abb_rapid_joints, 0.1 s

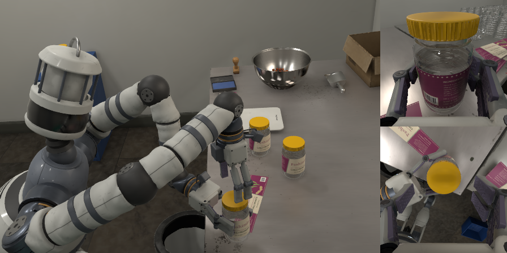R joints 141 0 83 47 -65 -103 -159, 500 -20 211, 0 0 -100, 44 -90 0, 93. L joints 151 -6 17 122 157 -73 -7, 508 -25 97, 76 -63 -14, -64 -77 0, 67. Torso joints 371. Camera 523 -905 948, -11 84 -53, 99 7 -10
T_ROB_R: MoveAbsJ [140.8,0.3,82.6,46.5,-65.1,-103.4,-158.6], vmax, fine, tool0;
T_ROB_R: g_MoveTo 93.2;
T_ROB_L: MoveAbsJ [150.6,-6.4,17.2,121.7,156.7,-72.8,-7.1], vmax, fine, tool0;
T_ROB_L: g_MoveTo 67.4;
Set_torso [370.9];

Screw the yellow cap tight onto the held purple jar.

T_ROB_R: MoveAbsJ [139.0,2.5,81.5,51.6,-65.5,-100.0,-156.6], vmax, fine, tool0;
T_ROB_R: g_MoveTo 86.2;
T_ROB_L: MoveAbsJ [150.6,-6.4,17.2,121.7,156.8,-72.8,-7.1], vmax, fine, tool0;
T_ROB_L: g_MoveTo 58.4;
